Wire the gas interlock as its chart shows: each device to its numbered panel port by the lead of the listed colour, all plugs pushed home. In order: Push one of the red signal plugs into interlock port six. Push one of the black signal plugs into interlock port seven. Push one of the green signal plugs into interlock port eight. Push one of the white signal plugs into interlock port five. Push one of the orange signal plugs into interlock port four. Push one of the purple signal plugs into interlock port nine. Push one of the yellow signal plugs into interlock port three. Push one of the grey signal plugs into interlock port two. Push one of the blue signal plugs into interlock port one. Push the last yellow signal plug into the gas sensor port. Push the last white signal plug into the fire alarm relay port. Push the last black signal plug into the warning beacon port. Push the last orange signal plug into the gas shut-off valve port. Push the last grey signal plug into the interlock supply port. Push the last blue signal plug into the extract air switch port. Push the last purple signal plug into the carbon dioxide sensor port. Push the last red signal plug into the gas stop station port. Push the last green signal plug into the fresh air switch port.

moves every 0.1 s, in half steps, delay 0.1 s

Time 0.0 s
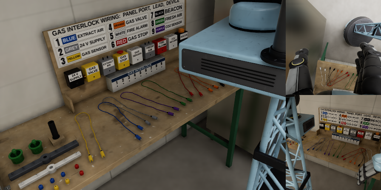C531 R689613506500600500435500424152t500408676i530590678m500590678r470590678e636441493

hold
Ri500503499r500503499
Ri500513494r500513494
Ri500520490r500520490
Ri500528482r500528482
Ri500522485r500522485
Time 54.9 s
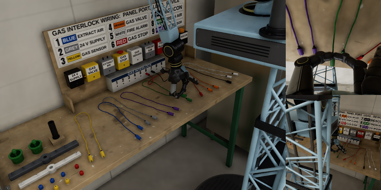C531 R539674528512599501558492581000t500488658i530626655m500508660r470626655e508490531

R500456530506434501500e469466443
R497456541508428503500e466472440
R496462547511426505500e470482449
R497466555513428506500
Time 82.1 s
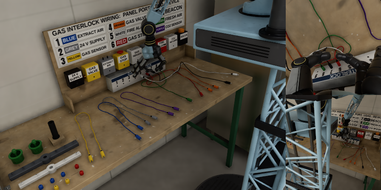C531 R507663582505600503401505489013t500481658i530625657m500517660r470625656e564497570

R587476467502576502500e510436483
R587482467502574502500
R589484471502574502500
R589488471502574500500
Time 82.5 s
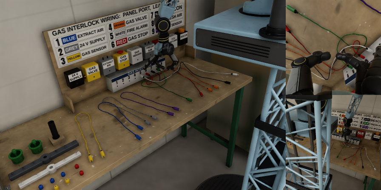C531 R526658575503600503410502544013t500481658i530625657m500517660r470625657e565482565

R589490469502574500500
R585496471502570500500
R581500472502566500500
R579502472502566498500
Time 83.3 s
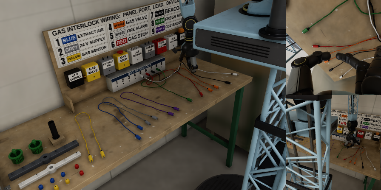C531 R562657564506600502495498600013t500481658i530625657m500517660r470625657e543473552

R572516475503576496500
R561516474503576496500
R555518475502576496500e533522526
R548520478502572496500e535522526
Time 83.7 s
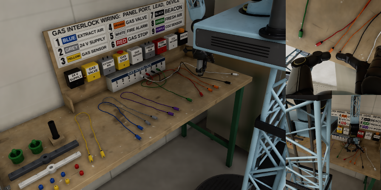C531 R576660559509600500550495587013t500481658i530625657m500517660r470625657e546477556

R536520481502566496500
R524518485502556496500
R515514488500542498500
R507510493500528498500
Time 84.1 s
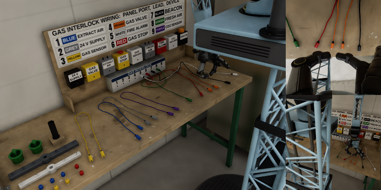C531 R583665555511599496583493555013t500481658i530625657m500517660r470625657e554481561

hold
R500500500500502500500
hold
R500500500
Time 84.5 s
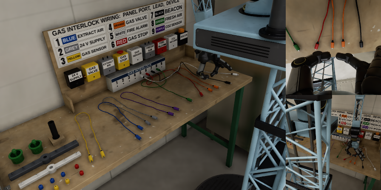C531 R584665554511599495588493547013t500481658i530625657m500517660r470625657e557482562

R498508502
R497520504
R497538508
R497556512
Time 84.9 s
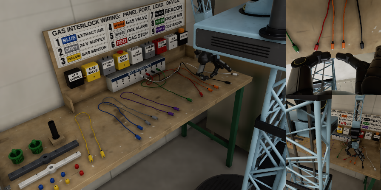C531 R584668555511599495588493548013t500481658i530625657m500517660r470625657e557484563

R497566512502500502500
R497566508
R498556504
R498542502
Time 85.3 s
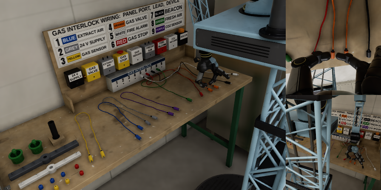C531 R583682557510599496588493548013t500481658i530625657m500517660r470625657e556497567

R500528500
R500514500
R500506500
hold
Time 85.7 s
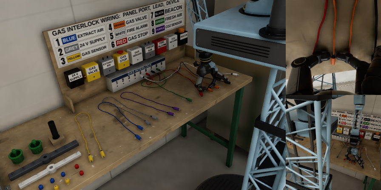C531 R583687557510599496588493548013t500481658i530625657m500517660r470625657e554504568

hold
Rt500501500m500499500
Rt500505500m500495500
hold
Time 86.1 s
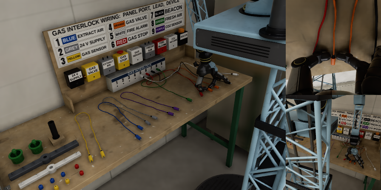C531 R583687557510599496588493548012t500481658i530625657m500517660r470625657e554504568

Rm500495500
Rt500504500m500495500
Rt500504500m500495500
Rt500500499m500498499
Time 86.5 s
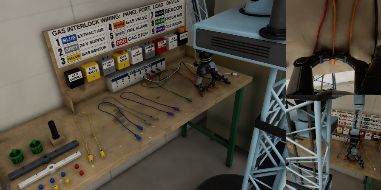C531 R583687557510599496588493548002t500486658i530625657m500511660r470625657e554505568

Rt500506496i500495504m500489494r500495504
Rt500511493i500493506m500482488r500493506
Rt500512493i500493506m500481488r500493506
Rt500509495i500492506m500485491r500492506
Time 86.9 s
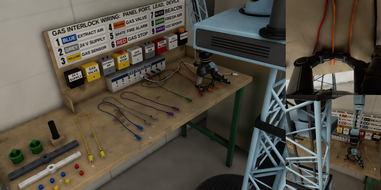C531 R583687557510599496588493548000t500487657i530620661m500509659r470620661e554505568

Rt500507497i500492506m500489494r500492506
R500498500t500504498i500492506m500492496r500492506
R500494500t500502499i500493505m500496498r500494504
R500490500t500503499i500497502m500495498r500499500
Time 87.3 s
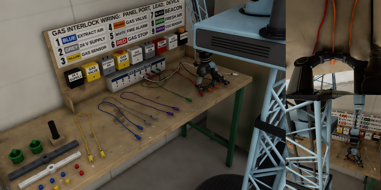C531 R583687557510599496588493548000t500487658i530614666m500509660r470611667e554504568

R500480498i500500499r500503498e504480498
R500472498i500503497r500505497e503472496
R500468500i500504497r500504497e505466495
R500468500r500502498e507466495
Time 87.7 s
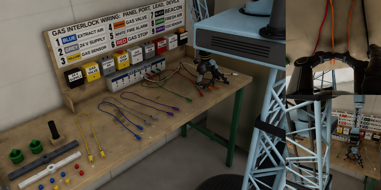C531 R583682557510599496588493548000t500487658i530612666m500510660r470614666e554500567

R502474500i500502499e505472495
R500482500
R500490500
hold
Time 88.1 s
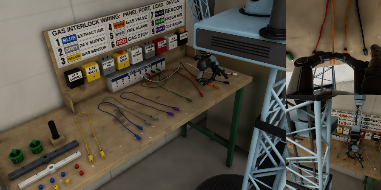C531 R583677557510599496588493548000t500487658i530615664m500510660r470615664e555495566

hold
hold
Ri500509493r500508494
hold
Ri500509493
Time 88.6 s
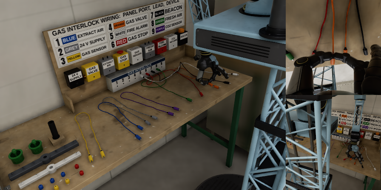C531 R583677557510599496588493548000t500487658i530617663m500510660r470616663e555494566

Ri500505496r500505495
Rr500504496
hold
Ri500502498r500501500
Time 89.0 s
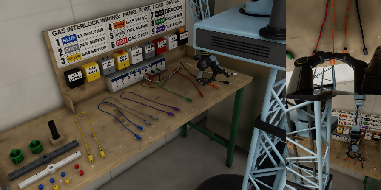C531 R583677557510599496588493548000t500487658i530625656m500510660r470625656e555494566

hold
hold
R496490500500488500500
R490478501500474502500
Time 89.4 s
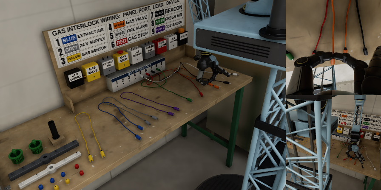C531 R583677557510599496588493548000t500487658i530626656m500510660r470626656e555494566

R482466502500458502500
R476460503498446502500
R464458504498436502500
R454458506498430502500e438462455
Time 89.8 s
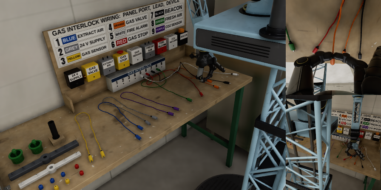C531 R580671558509600499571494570000t500487658i530626655m500510660r470625657e549488562

R442462505498426502500
R436466506498426502500
R433472508496426502500
R427476509496426502500
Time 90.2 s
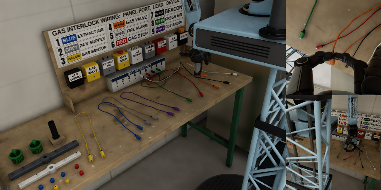C531 R568663559507600502525496597000t500487658i530626655m500510660r470625657e537481552

R421482510496426500500e465478464
R416486508496428500500e472482471
R413492511496428500500e494484487
R415496512496430500500e532484514
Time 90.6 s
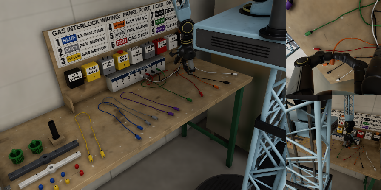C531 R551659560505600502470499596000t500487658i530626655m500510660r470625657e530476545

R425500511498438500500e570490542
R435500512498448500500e589498556
R439502511496452500500e579510551
R425506511496440500500e575524551
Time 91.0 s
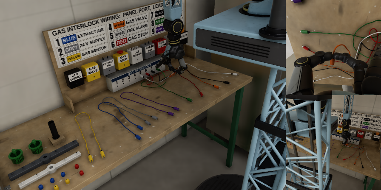C531 R536658563504600503432501573000t500487658i530626655m500510660r470625657e541474551

R409510513496426500500e567538550
R411514517496424498500
R415518516496426498500
R419522516496426498500
